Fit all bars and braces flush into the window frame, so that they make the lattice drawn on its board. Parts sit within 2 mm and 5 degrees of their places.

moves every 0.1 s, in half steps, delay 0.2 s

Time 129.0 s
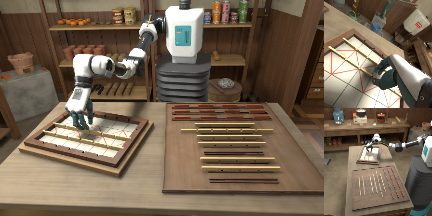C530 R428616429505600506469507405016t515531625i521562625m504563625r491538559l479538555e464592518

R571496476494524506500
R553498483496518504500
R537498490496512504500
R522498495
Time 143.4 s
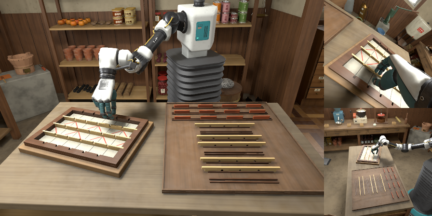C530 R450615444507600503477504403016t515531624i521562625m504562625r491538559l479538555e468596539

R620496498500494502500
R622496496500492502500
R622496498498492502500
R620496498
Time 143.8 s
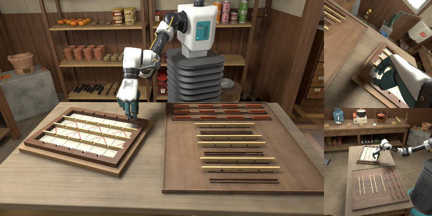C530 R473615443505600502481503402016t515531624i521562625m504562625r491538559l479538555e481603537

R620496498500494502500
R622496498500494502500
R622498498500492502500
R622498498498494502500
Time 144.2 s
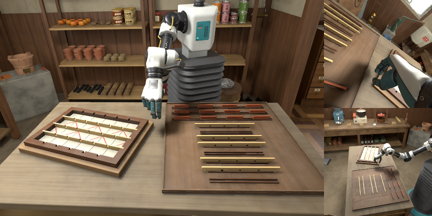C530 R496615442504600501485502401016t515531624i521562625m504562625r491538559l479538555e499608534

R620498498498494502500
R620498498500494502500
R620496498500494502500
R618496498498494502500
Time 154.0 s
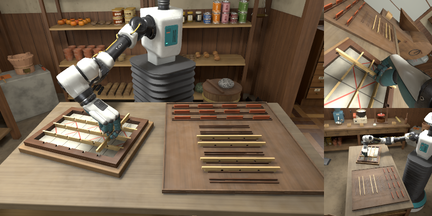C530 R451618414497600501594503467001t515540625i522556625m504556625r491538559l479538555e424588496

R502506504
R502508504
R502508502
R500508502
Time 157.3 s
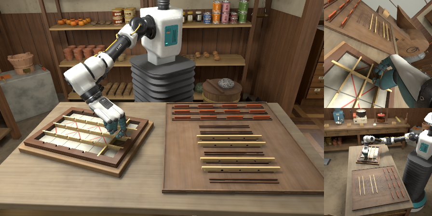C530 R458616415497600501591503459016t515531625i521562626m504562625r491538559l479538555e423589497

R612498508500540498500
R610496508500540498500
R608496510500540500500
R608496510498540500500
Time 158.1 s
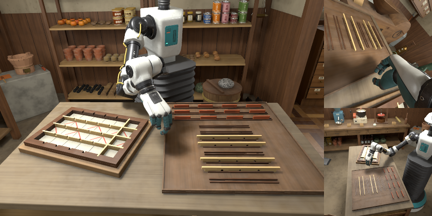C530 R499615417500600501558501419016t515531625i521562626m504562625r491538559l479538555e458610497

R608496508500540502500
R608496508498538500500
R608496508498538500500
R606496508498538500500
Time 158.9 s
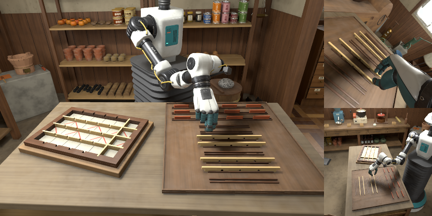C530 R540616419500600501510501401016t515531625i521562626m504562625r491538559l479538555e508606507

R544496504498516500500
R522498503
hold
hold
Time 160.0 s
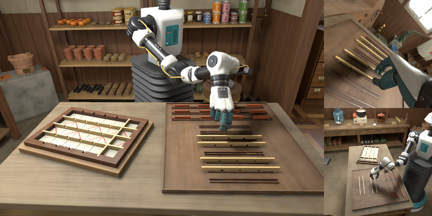C530 R552616420500600500495500400016t515531625i521562626m504562625r491538559l479538555e518599509

R500542502
R500544504
R500540504
R500530504
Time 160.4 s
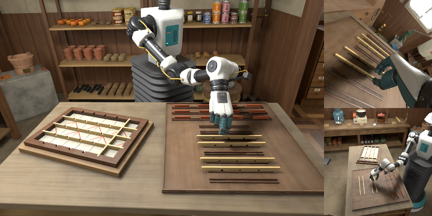C530 R552622419500600500495500400016t515531625i521562626m504562625r491538559l479538555e517601510

R500516502
hold
hold
hold
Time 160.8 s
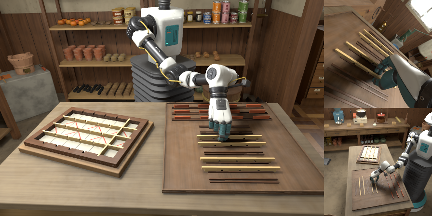C530 R552627420500600500495500400016t515531625i521562626m504562625r491538559l479538555e516603511

Rt500507500i501496500m500495501
Rt501512499i501493499m500493499
Ri500493498m500492497
Ri499492497m501492496
Rt501508497i499492497m501491495
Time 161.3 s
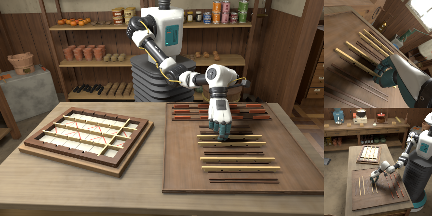C530 R552627419500600500495500400004t515539624i522557625m504558626r491538559l479538555e516604511

Rt501510496
Rt501513495i500493498m500494497
Rt501517494
Rt502520492
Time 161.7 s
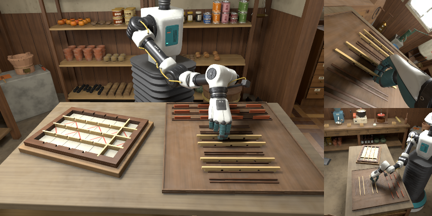C530 R552627420500600500496500400002t515538625i521554624m504554623r491538559l479538555e516604511

Rt502521492i499492497
hold
hold
R502476502
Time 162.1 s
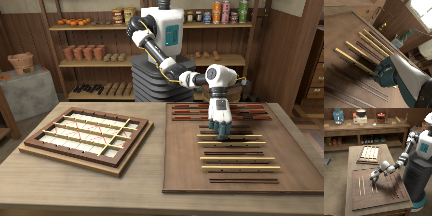C530 R552627420500600500496500400001t515539624i521555625m504555624r491538559l479538555e516604511

R498456502
R480434501500494500500
R456434502502484500500
R426452500502472500500
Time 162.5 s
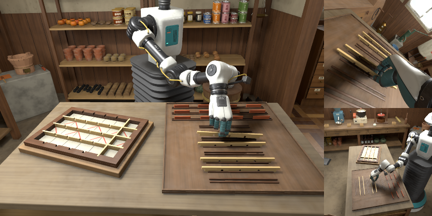C530 R551623419500600500496500400001t515540624i521555625m504555624r491538559l479538555e517602511

R404478499502462500500
R392496496502458502500
R388496496502458502500
R392496496502458502500
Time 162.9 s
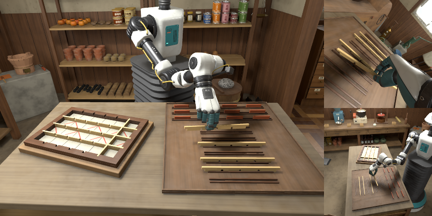C530 R537616419500600501515501401001t515540624i521555625m504555624r491538559l479538555e509606507

R390496498502458500500
R392496498502458500500
R390496498502458500500
R392498498502456500500
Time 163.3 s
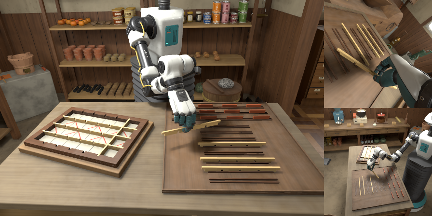C530 R515616418498600501542502409001t515540624i521555625m504555624r491538559l479538555e488612501

R390498498502456500500
R392498498502458500500
R392496496502458500500
R392496496502458500500
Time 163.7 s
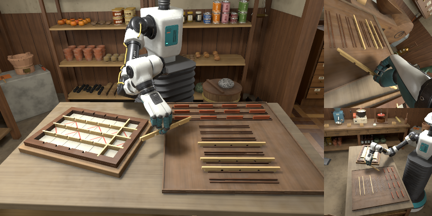C530 R494616417497600502566504425001t515540624i521556625m504555624r491538559l479538555e459610496

R390498498502458500500
R392498498502458500500
R396498499502458500500
R404496497502462500500
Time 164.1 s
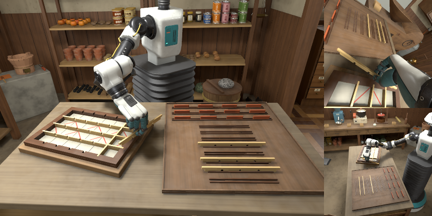C530 R472616416495600502584505447001t515540624i521556625m504555624r491538559l479538555e435599496

R418496500502468500500
R438496501502474500500
R456496502500482500500
R478496503500490500500
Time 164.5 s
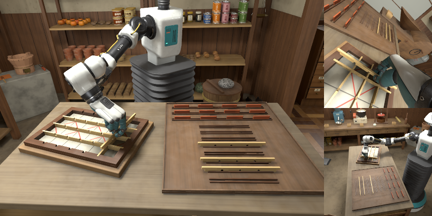C530 R454616415495600502595505468001t515540624i521556625m504555624r491538559l479538555e427590495

hold
hold
hold
B500500496
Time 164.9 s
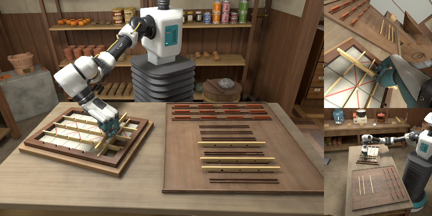C530 R450616415495600502597505475001t515540624i521556625m504555624r491538559l479538555e427587493

R500496504 B500500484
B499501473
B499501472
B499501483
hold
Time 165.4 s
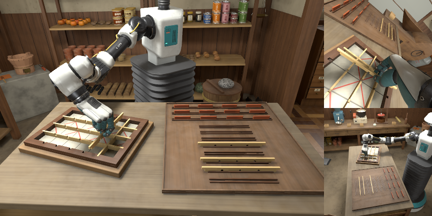C530 R443616417495600502595506471001t515540624i521556625m504555624r491538559l479538555e423587497

hold
hold
hold
hold
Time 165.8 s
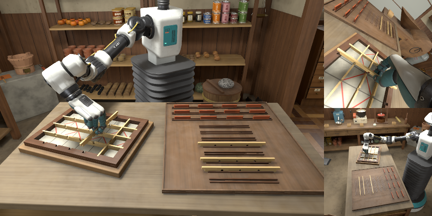C530 R438616419495600502594505468001t515540624i521556625m504555624r491538559l479538555e421587500

hold
R500498504500500498500
R500502504500498494500
R500504502501496490500
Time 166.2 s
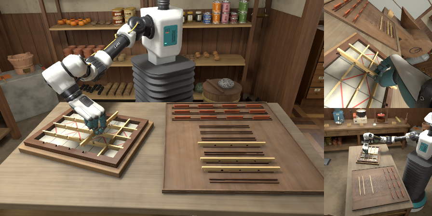C530 R438616419495600502594505468001t515540624i521556625m504555624r491538559l479538555e421587499

R500506502501496488500
R500506504501498490500
R500504504
R500504504
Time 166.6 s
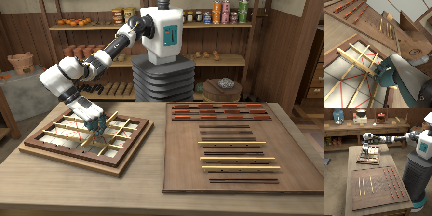C530 R438618419501600503595500470001t515540624i521556625m504555624r491538559l479538555e421587499

R502504504
R502506504
R502508504
R502510504
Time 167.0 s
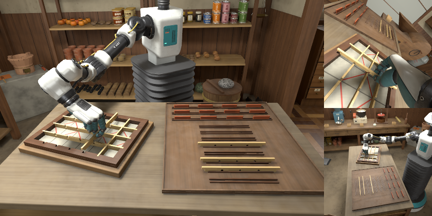C530 R438619419503600503595498470001t515540624i521556625m504555624r491538559l479538555e421587499

R502510504
R500508504
R500508504
R502508504
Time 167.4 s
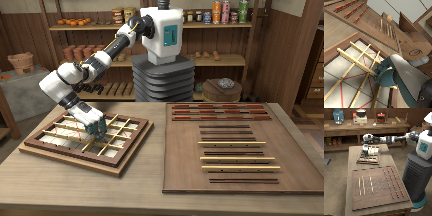C530 R438622419503600503595498470001t515540624i521556625m504555624r491538559l479538555e421588500

R502506504
R502502504
hold
hold
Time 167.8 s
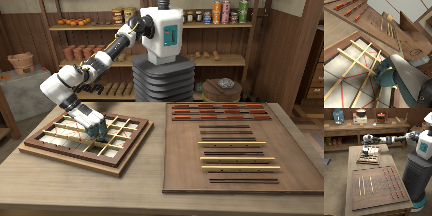C530 R438624419503600503595498470001t515540624i521556625m504555624r491538559l479538555e421589500

Rt501492499i500504500m500505499
Rt502494499i499504500m501505500
Rt503495498i499504500m501505499
Rt500493500i499504500m500506501
Rt498496501i500504500m499503501
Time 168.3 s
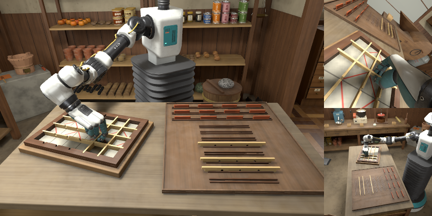C530 R438624419503600503595498470007t516536623i521558625m504558623r491538559l479538555e421589500

Rt498498502i501502501m499501502
hold
Rt499501501
hold
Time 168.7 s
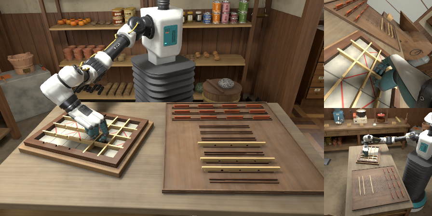C530 R438624419503600503595498470017t516530624i521563625m504563624r491538559l479538555e421589500

hold
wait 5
R502476504
R508458504
R532446502500510500500
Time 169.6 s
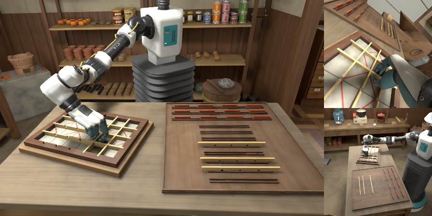C530 R438624419503600503595498470016t515531625i521562626m504562625r491538559l479538555e421589500

R564452499500520500500
R596470497500532502500
R614486494500538502500
R623496492500540502500
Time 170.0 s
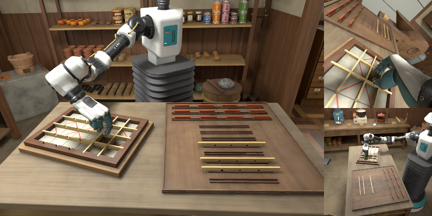C530 R445616419503600503592498462016t515531625i521562626m504562625r491538559l479538555e420588500

R623496492498540500500
R623496492498540500500
R620498494500540500500
R621496492500540502500
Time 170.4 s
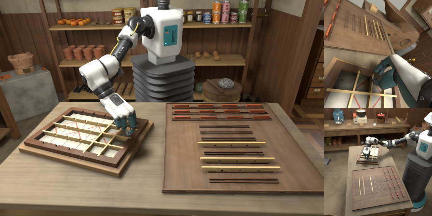C530 R469615417502600502579499439016t515531625i521562626m504562625r491538559l479538555e430598500

R623496492500540502500
R623496492498540502500
R620498494500540502500
R621498492498540504500
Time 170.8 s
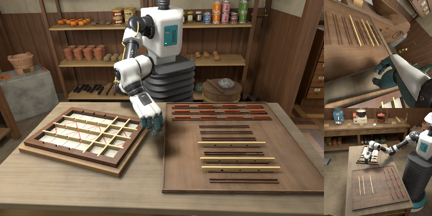C530 R492615415503600502560500420016t515531625i521562626m504562625r491538559l479538555e455608498

R621496492498542504500
R621498492498540504500
R619496492500540502500
R619498492500540502500
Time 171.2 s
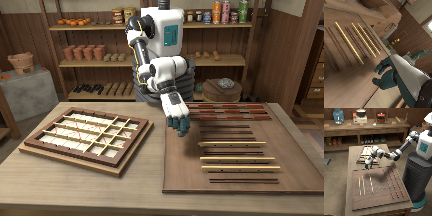C530 R515615413502600501536500407016t515531625i521562626m504562625r491538559l479538555e485608500

R617496492498540502500
R606498494498536504500
R592496495498530502500
R570496498498524502500
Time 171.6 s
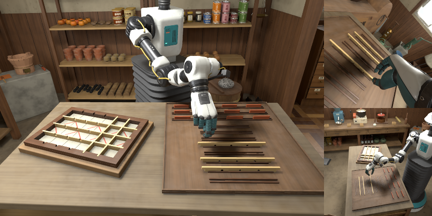C530 R538616411501600501511501401016t515531625i521562626m504562625r491538559l479538555e506599503

R550496499498518500500
R526496501
R510498503
hold
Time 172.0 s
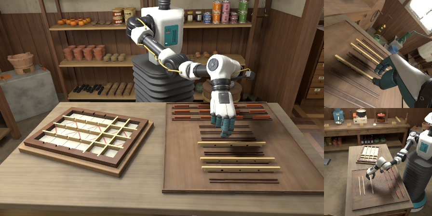C530 R551616410500600500496500400016t515531625i521562626m504562625r491538559l479538555e515588503

hold
R500496502
R500502502
R500516502
R500532504
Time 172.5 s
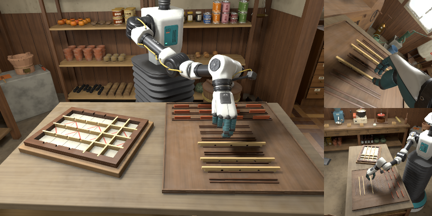C530 R551616410500600500495500400016t515531625i521562626m504562625r491538559l479538555e516587503

R498542504
R500542502
R500536502
R500522502
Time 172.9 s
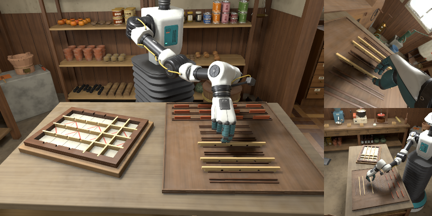C530 R551623410500600500495500400016t515531625i521562626m504562625r491538559l479538555e516589504

R500510504
hold
hold
hold
